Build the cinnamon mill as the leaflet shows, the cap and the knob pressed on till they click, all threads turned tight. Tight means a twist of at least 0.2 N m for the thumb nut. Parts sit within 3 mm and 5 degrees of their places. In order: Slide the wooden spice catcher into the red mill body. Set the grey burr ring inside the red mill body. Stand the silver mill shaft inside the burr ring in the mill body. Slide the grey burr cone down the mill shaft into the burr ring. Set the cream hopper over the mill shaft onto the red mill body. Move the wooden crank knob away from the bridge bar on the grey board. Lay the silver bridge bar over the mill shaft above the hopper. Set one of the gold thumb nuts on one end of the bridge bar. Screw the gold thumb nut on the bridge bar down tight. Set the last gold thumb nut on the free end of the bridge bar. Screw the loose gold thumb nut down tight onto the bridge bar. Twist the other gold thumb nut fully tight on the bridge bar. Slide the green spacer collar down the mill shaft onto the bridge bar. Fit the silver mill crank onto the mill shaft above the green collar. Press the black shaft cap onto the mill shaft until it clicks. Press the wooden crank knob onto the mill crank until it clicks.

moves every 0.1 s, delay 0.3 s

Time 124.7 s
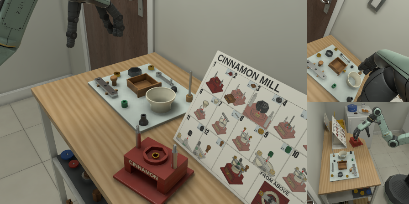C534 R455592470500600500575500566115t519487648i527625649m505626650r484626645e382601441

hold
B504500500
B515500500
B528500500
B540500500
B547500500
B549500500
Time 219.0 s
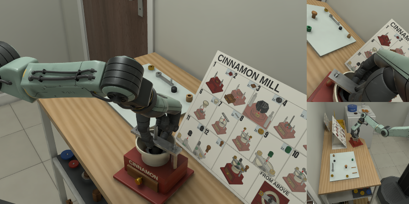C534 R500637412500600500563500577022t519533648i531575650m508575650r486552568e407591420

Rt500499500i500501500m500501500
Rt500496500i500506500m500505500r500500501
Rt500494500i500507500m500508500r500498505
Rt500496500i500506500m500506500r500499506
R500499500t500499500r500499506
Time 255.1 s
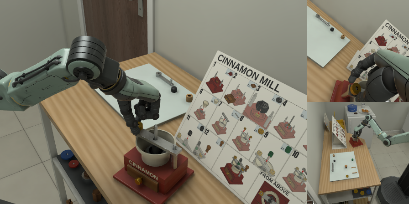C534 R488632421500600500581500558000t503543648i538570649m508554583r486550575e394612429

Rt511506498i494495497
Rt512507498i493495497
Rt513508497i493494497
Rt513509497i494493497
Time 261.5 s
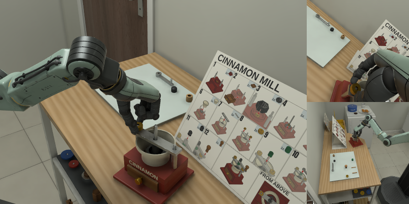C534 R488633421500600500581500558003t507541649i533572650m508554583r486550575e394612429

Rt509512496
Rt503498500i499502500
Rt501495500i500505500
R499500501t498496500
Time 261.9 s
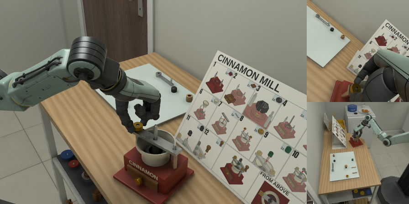C534 R488633421500600500581500558010t519536649i522577650m508554583r486550575e394612429

Rt492498500i507501500
Rt485504500i514496500
Rt483508500i516492500
Rt488510499i510491499
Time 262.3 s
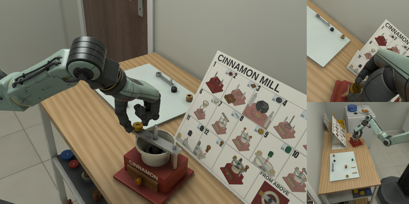C534 R488633421500600500581500558016t521533649i521581650m508554583r486550575e394613429

Rt498510499i502491499
Rt506511499i496490498
Rt509511499i494489497
Rt510507500i495493498
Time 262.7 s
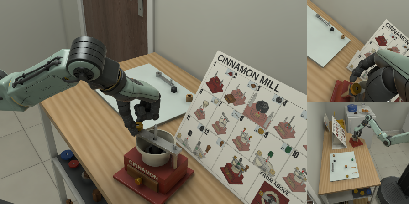C534 R488633421500600500581500558008t504538649i537576650m508554583r486550575e394613429

Ri495494498
Rt511506499i495495498
Rt512506498i494495497
Rt513507497i493494496
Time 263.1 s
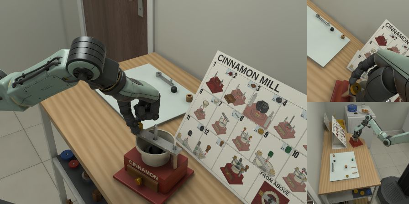C534 R487633421500600500581500558000t504544648i535569650m508554583r486550575e394613429

Rt513508497i493493497
Rt512510497i493492497
Rt511511496i495490497
Rt509512496i497490497
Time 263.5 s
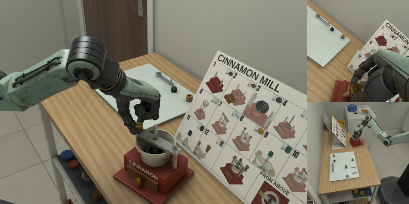C534 R488633421500600500581500558006t510539649i530574650m508554583r486550575e394613429

Rt503499500i498501500
Rt502496500i499504500
Rt501495500i500505500
Rt495497500i504503500
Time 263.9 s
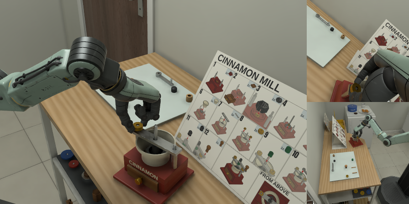C534 R488633421500600500581500558009t520537648i521577650m508554583r486550575e394613429

Rt487501500i511499500
Rt483507500i516494500
Rt485509500i514491500
Rt494510499i506491499
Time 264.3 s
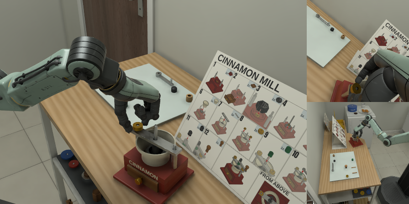C534 R487633421500600500581500558016t520532648i522582650m508554583r486550575e394613429

Rt503511499i497490498
Rt509511499i493489497
Rt511507500
Ri496494498
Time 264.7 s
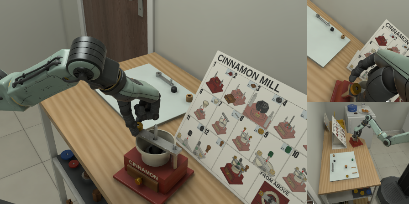C534 R488633421500600500581500558003t501541649i539573650m508554583r486550575e394613429

Rt511506499i496494498
Rt511506498i494494497
Rt512507497i493494497
Rt513508497i493494497
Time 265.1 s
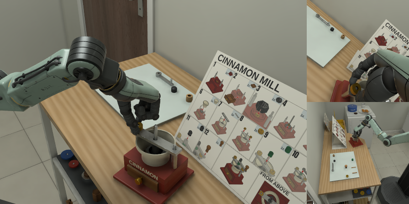C534 R488633421500600500581500558000t505543649i535570650m508554583r486550575e394613429

Rt513509497i494492497
Rt512510497i494491497
Rt510511497
Rt505500500i497501500
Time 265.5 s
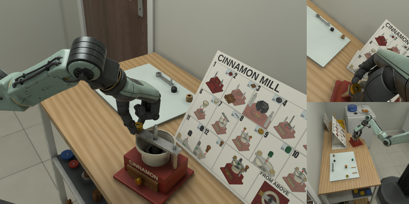C534 R488633421500600500581500558006t510539648i529574650m508554583r486550575e394613429

Rt503497500i499503500
Rt502496500i499505500
Rt498497499i502503499
Rt490499500i508500500
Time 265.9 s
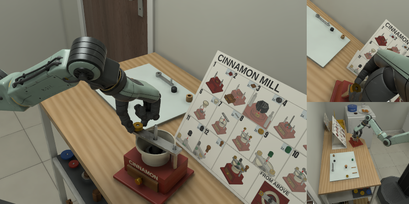C534 R488633421500600500581500558010t520536649i521577650m508554583r486550575e394613429

Rt484504500i515496500
Rt483508500i515492500
Rt490510499i509491499
Rt500510499i501491499
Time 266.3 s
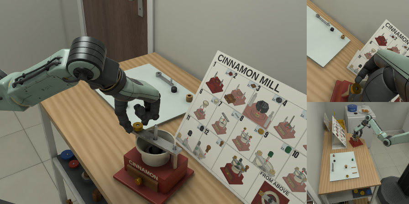C534 R488633421500600500581500558016t517533648i524581650m508554583r486550575e394613429

Rt507511499i495489498
Rt510511499i494489497
Rt510506500i495494498
hold
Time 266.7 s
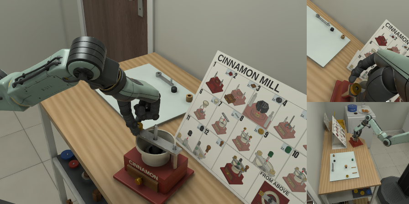C534 R488633421500600500581500558001t502543648i538571649m508554583r486550575e394613429

Rt511506499i494495498
Rt512506498i494495497
Rt513507497i493494497
Rt513508497i493493497
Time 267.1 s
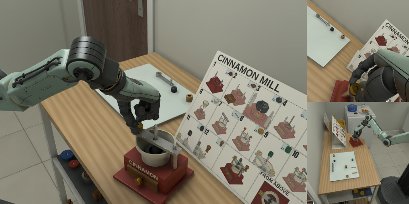C534 R488633421500600500581500558000t505543649i535570650m508554583r486550575e394613429

Rt512510497i493492497
Rt511511497
Rt509512496
Rt504498499i498502500
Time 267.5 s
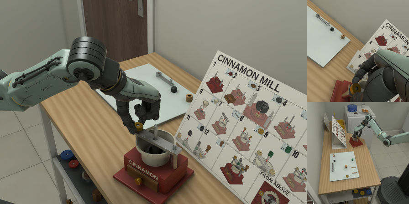C534 R488633421500600500581500558007t513538648i527575650m508554583r486550575e394613429

Rt502495499i498505500
Rt500496500i499504500
Rt494498500i506502500
Rt486502500i513497500
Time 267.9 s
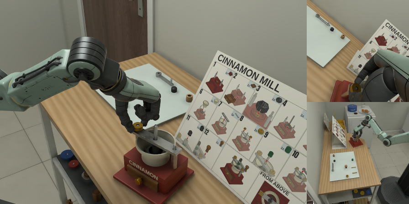C534 R488633421500600500581500558010t520537648i521577650m508554583r486550575e394613429

Rt482507500i516493500
Rt487509500i512491499
R500500500t496510500i504491499
Rt505511499i497490498
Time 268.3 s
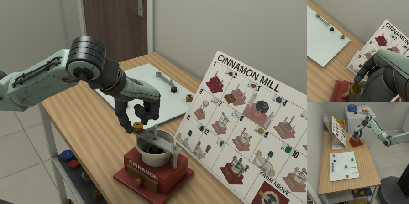C534 R488633421500600500581500558015t514533648i527581650m508554583r486550575e394613429

Rt509511499i494489498
Rt510507500i495493499
Ri495494498
Rt511506499i495494497
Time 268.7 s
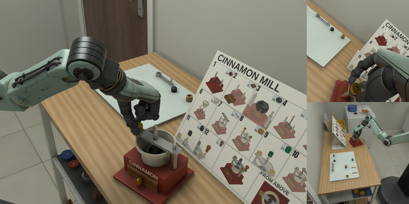C534 R488633421500600500581500558000t503544648i537569649m508554583r486550575e394613429

Rt511506498i494494497
Rt512507497i493494496
Rt513508497i493493497
Rt513509497i493492497
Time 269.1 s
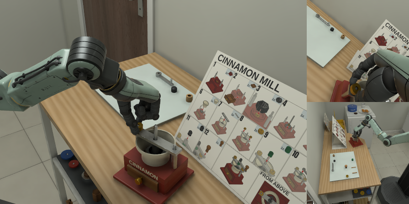C534 R488633421500600500581500558001t506542649i534571650m508554583r486550575e394613429

Rt512510497i494491497
Rt510512497
Rt504500500i498501500
Rt502497499i499504500
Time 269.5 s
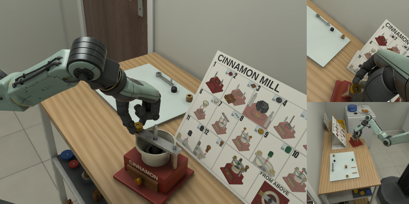C534 R488633421500600500581500558008t514537649i526576650m508554583r486550575e394613429

Rt501496499i500504500
Rt496497500i503503500
Rt489500500i510499500
Rt483505500i515495500
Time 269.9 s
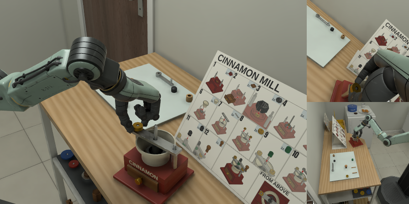C534 R488633421500600500581500558011t521536649i521578650m508554583r486550575e394613429

Rt484509500i514491500
Rt492509499i507491499
Rt502510499i500491498
Rt508511499i494489497
